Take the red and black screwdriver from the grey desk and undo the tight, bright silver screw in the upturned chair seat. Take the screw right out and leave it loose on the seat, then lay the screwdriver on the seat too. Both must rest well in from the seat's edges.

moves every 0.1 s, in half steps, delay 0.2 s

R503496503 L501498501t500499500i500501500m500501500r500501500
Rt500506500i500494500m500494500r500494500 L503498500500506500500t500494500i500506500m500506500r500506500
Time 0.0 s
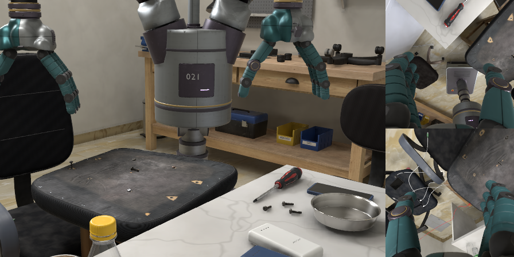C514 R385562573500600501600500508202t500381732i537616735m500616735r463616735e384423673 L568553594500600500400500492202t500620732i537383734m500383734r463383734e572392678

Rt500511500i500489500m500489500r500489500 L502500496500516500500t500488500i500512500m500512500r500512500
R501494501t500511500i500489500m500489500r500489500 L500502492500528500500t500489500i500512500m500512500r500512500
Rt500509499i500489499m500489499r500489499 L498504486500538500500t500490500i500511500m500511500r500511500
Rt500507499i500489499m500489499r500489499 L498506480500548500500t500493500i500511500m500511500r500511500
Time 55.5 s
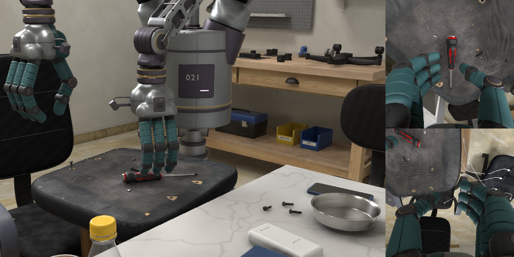C514 R396566570501600500436501423052t500458732i537539735m500539735r463539735e408415663 L471606576500600500464500593052t500542732i537461734m500461735r463461735e525453650

L500506503t500498500i500501500
L500506503t500496499i500502500m500502500r500503500
L503506503t500491498i500505499m500505499r500505499
L503508503t500500501i500501500m500501500r500501500
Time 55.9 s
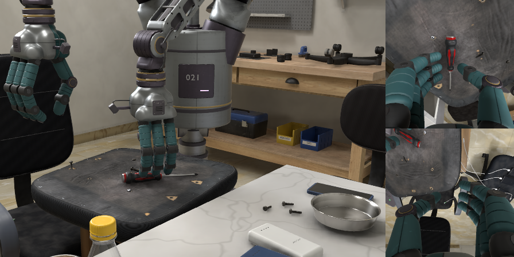C514 R396566570501600500436501423052t500458732i537539735m500539735r463539735e408415663 L471608576500600500464500593045t500538731i537464734m500464735r463464735e524455650

L503508503m500499500r500499500
L501508501t500505501
L501508501
L501508504
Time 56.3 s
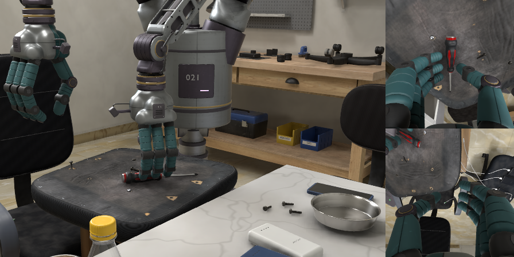C514 R396566570501600500436501423052t500458732i537539735m500539735r463539735e408415663 L471610576500600500464500593042t500536732i537466734m500466734r463466734e524457650

L503506503
L501504501
L501506501
L501508501
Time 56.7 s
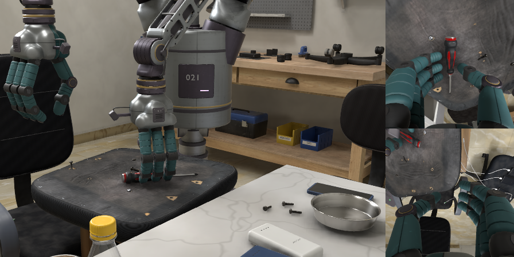C514 R396566570501600500436501423052t500458732i537539735m500539735r463539735e408415663 L471613576500600500464500593045t500538732i537465734m500465734r463465734e524459650

L503508503
L503496503
hold
hold
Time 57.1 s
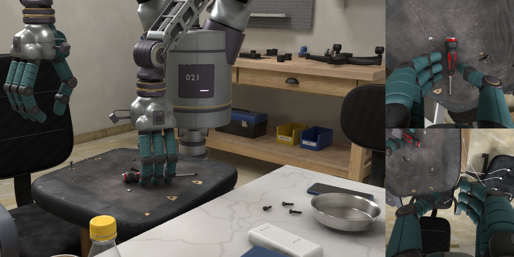C514 R396566570501600500436501423052t500458732i537539735m500539735r463539735e408415663 L471614576500600500464500593045t500538731i537465734m500465734r463465734e524460650

L500496503
hold
hold
hold
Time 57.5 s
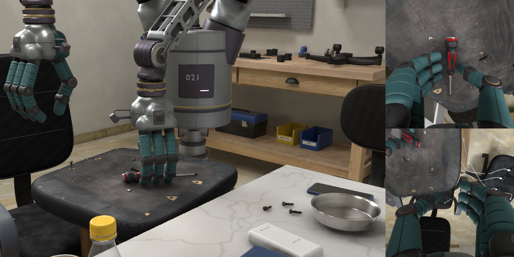C514 R396566570501600500436501423052t500458732i537539735m500539735r463539735e408415663 L471614576500600500464500593045t500538731i537465734m500465734r463465734e523460650

L501500504t500496500i500504500m500504500r500505500
L503502506
L503502506i500504500m500504500
L503502503t500496500i500504500m500504500r500505500
Li500504500m500504500
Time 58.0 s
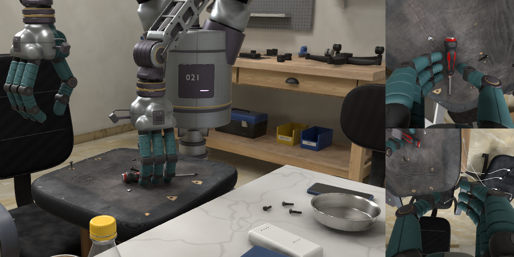C514 R396566570501600500436501423052t500458732i537539735m500539735r463539735e408415663 L471614577500600500464500593039t500536731i537468734m500468734r463469734e523460650

Lt500496500i500504500m500504500r500504500
Lt500501500i500504500m500504500r500505500
Li500499500m500504500
Lt500501500m500504500r500504500
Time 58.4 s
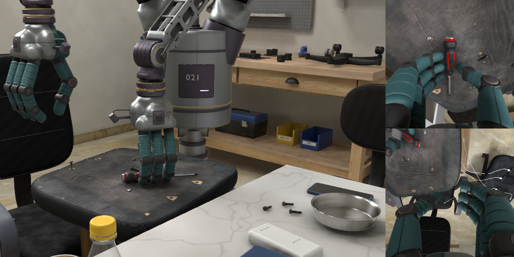C514 R396566570501600500436501423052t500458732i537539735m500539735r463539735e408415663 L471614577500600500464500593033t500534732i537472734m500473734r463474734e524460650

Lm500504500r500504500
Lt500501500m500504500r500504500
Lm500504500r500504500
Lm500505500r500504500
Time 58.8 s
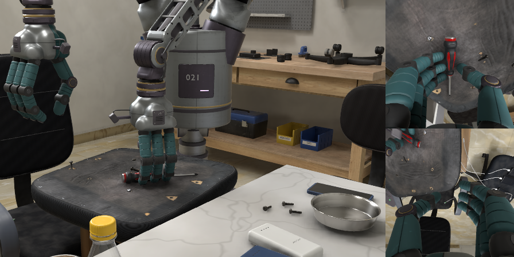C514 R396566570501600500436501423052t500458732i537539735m500539735r463539735e408415663 L471614577500600500464500593030t500536731i537471734m500477734r463478734e524460650

Lm500499500r500504500
Lr500504500
Lr500505500
hold
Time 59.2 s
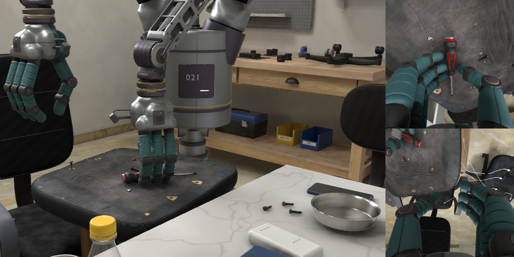C514 R396566570501600500436501423052t500458732i537539735m500539735r463539735e408415663 L471614577500600500464500593028t500536731i537471734m500480734r463483734e523460650

Lr500505500
Lr500505500
Lt500499500i500501500m500501500r500501500
Lt500497499i500502499m500502499r500500499
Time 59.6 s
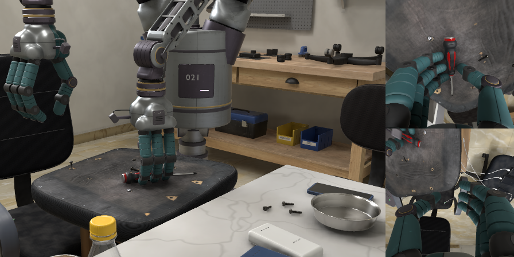C514 R396566570501600500436501423052t500458732i537539735m500539735r463539735e408415663 L471614577500600500464500593030t500536731i537471734m500478734r463489734e523460650

hold
hold
Lt500498500i500501500
hold
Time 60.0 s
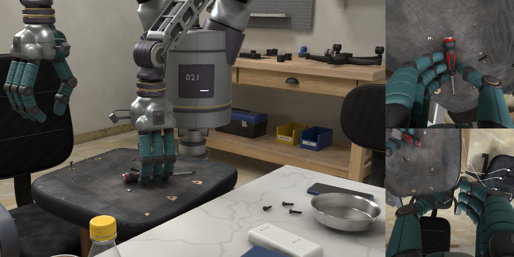C514 R396566570501600500436501423052t500458732i537539735m500539735r463539735e408415663 L471614577500600500464500593027t500535731i537472734m500479734r463489734e523460650

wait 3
L501496501500500500500
hold
Lt500498500m500501500
L501496504t500497500i500501500r500501500
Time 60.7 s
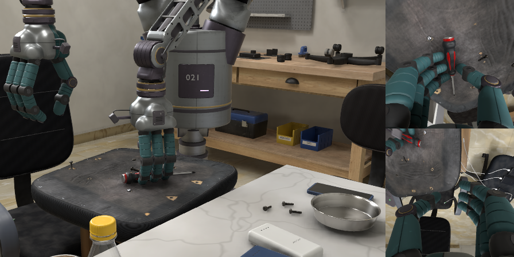C514 R396566570501600500436501423052t500458732i537539735m500539735r463539735e408415663 L471614577500600501464499593026t500534731i537473734m500479733r463489733e524460650

Li500502500m500502500
Lt500497499m500502500r500502500
Lt500496499i500504500m500503500r500503500
Lt500495499m500503500
Lt500495499i500504499m500503499r500503499
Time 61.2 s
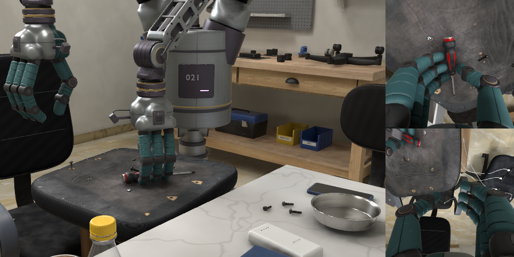C514 R396566570501600500436501423052t500458732i537539735m500539735r463539735e408415663 L471614577500600500464500593022t500531730i537473734m500481734r463490734e523460650

Lt500494499i500505499m500504499r500504499
Lt500493498i500506498r500505498
Lm500505499
Lt500492498i500506499
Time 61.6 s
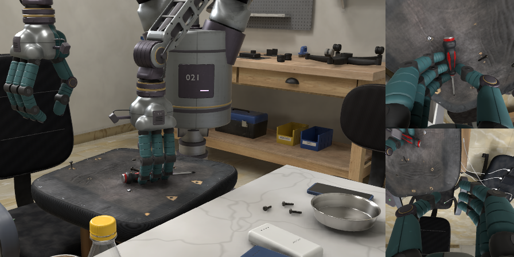C514 R396566570501600500436501423052t500458732i537539735m500539735r463539735e408415663 L471614577500600500464500593019t500529731i537475734m500483734r463491734e524460650

hold
Lr500505499
Lt500490497i500507498m500506498r500506498
Lt500489496
Lt500487495i500509497m500508497r500507497
hold
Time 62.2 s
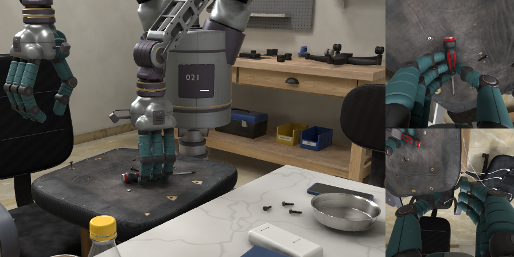C514 R396566570501600500436501423052t500458732i537539735m500539735r463539735e408415663 L471614577500600500464500593017t500529731i537475734m500483734r463492734e524460650

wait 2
L503494503
L503490503
L501486501t500489497i500507498m500506498r500506498
L500480500t500491497i500506498r500505498
L500466500500500503500t500492497m500505498
L497452497498500507500t500491497
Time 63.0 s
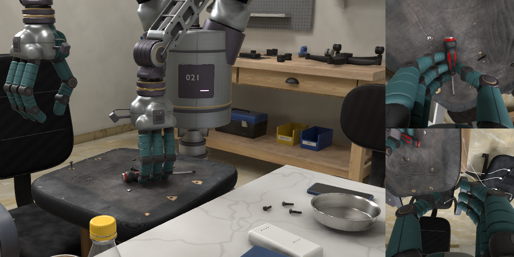C514 R396566570501600500436501423052t500458732i537539735m500539735r463539735e408415663 L471613577500600500464500593018t500529731i537476734m500483734r463492734e524458650

L489434491493502519500t500490497
R503494503 L480424483490504531500t500489496i500507498m500506498r500506498
R508484500500506500500 L480422478486504539500t500487496i500508498m500507498
R516470499500512500500 L479428476488504543500t500486495r500507497
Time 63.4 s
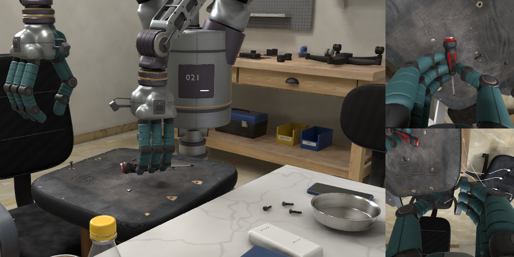C514 R396566570501600500436501423052t500458732i537539735m500539735r463539735e408415663 L468603575491600496465500594018t500530731i537476734m500484734r463492734e533446650

R521456497499520501500 L483436478487504546500
R529446496499526501500 L486440478487504546500i500508497m500508497
R539436492500538500500 L490446480485504546500
R547430490501548499500 L493450480485504546500
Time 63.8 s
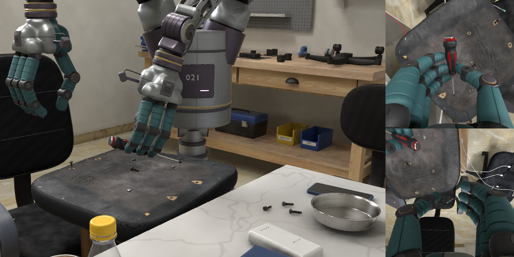C514 R399560569501600499427500431052t500458732i537539735m500539735r463539735e411410664 L462589570462591486468501595017t500529731i537476735m500484734r463493734e558442650

R557434489503556500500 L497458481486504547500
R562442488503560500500 L500464482484502549500e638634516
R565454485501562499500 L504472483483502550500e629656527
R563464487500562500500 L502476485482502549500e614686538
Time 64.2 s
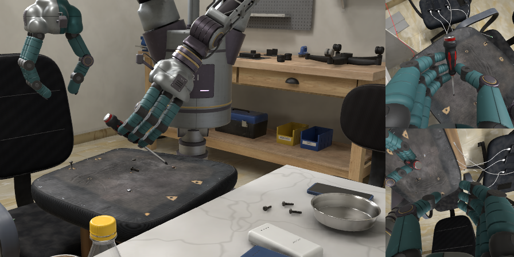C514 R411545566501600500405501470052t500458732i537539735m500539735r463539735e421403665 L459578565433571477471503596017t500529731i537476734m500484734r463493734e585458652

R563476487500560500500 L507484483483502547500e591706548
R563482487501560499500 L508490485483502547500e562712557
R559488488501558499500 L509498486482500546500e535708563
R557492489500556500500 L508504488482500546500e503700564
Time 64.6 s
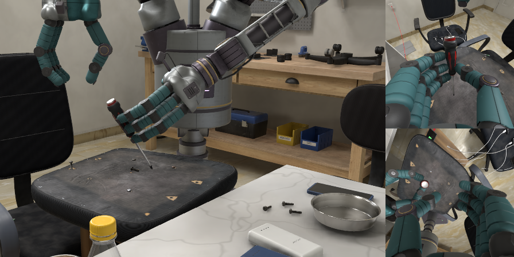C514 R423540563501600500401501511052t500458732i537539735m500539735r463539735e432401663 L459574562417548473472505596017t500529731i537476734m500484734r463493734e603491660

R560496489500558500500 L506512489483498544500e475682559
R563498487500560500500 L506520489483498542500e452658551
R562502488500558500500 L505524493487496530500e450614537
R557504486500556500500 L501524499493496517500e463564519
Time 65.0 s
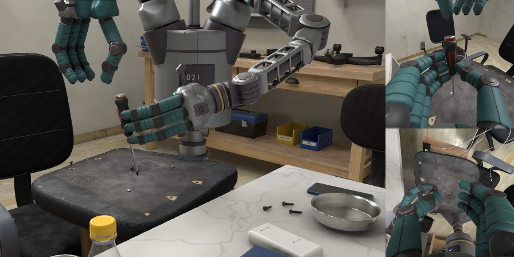C514 R436539560501600500416501554052t500458732i537539735m500539735r463539735e444403660 L460575558406518471472508596017t500529731i537476734m500484734r463493734e601524670

R550502490500550500500 L500512503e480528507
R543502494500540500500 L500504503e490510501
R533500495499530501500
R521500497499522501500
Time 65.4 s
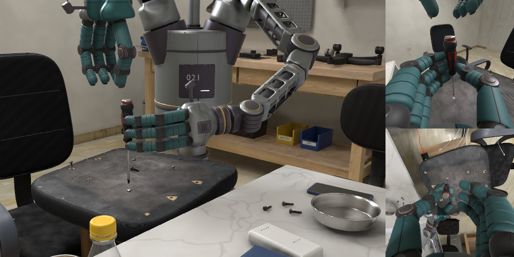C514 R448540557501600501445500583052t500458732i537539735m500539735r463539735e453405658 L460579557405507469470510595017t500529731i537476734m500484734r463493734e597532673

R516500499500512500500
R504498502500504500500
L500496503
hold
